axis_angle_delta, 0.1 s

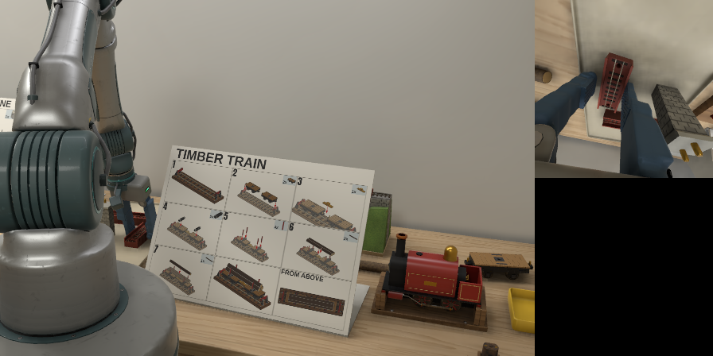R 509 378 844, 23 7 -97, -31 95 0, 43. Base. Camera -391 -608 1439, 78 53 -33, 56 -83 1

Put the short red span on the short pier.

position: 0.0 0.0 0.0; rotation: 0.48 -0.85 0.21 0.1
base: 0.0 0.0 0.0
